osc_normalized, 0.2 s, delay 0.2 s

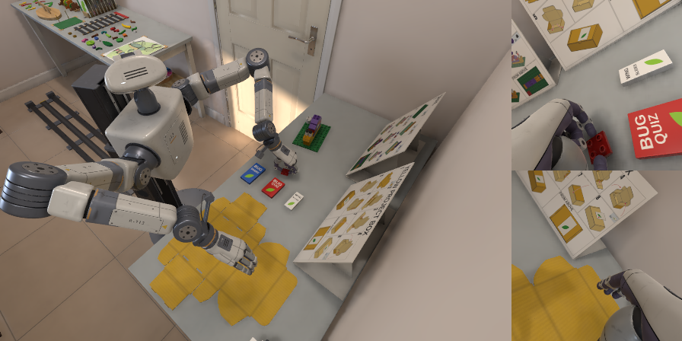R 463 -377 130, 0 0 -100, 100 0 0, 96, tips 15 -12 123, 21 106 124, 4 106 125, -13 107 122, -28 104 102. L 549 73 12, 0 0 -100, -99 14 0, 15, tips 17 -26 106, 18 -68 108, 7 -43 70, -10 -40 62, -21 -40 56. Base. Camera 614 -660 930, -16 61 -78, 97 24 -2

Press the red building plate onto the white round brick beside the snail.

[0.000, 0.000, 0.000, 0.000, 0.000, 0.000, -1.00, 0.000, 0.000, 0.000, 0.000, 0.000, 0.000, 0.000, 0.000, 0.000, 0.000, 0.000, 0.000, 0.000, 0.000, 0.000, 0.038, 0.254, 0.153, -0.007, 0.010, -0.028, 0.99, 0.000, 0.000, 0.000, 0.000, 0.000, 0.000, 0.000, 0.000, -0.007, 0.000, 0.000, 0.000, 0.000, 0.000, 0.000, 0.000, 0.000, 0.000]
